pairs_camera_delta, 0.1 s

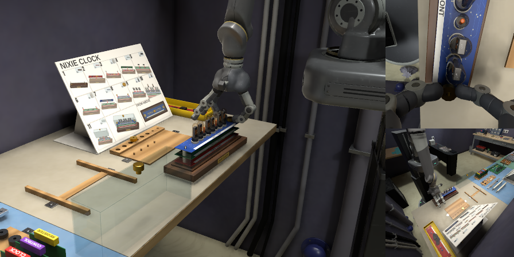R 118 -26 1325, -3 93 36, -89 -19 42, 16, tips 0 -22 157, 30 110 168, 0 18 159, -30 109 169. Base. Camera 541, 3 -93 -36

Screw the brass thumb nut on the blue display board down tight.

position x=+2 y=-1 z=+3 rotation rx=-0.8 ry=+25.1 rz=+9.8 grip=-15 thumb thumb_x=+0 thumb_y=+10 thumb_z=-5 index index_x=+0 index_y=-8 index_z=+5 middle middle_x=+0 middle_y=-17 middle_z=-10 ring ring_x=+0 ring_y=-8 ring_z=+5 | base forward=+0 left=+0 turn_left=+0.0
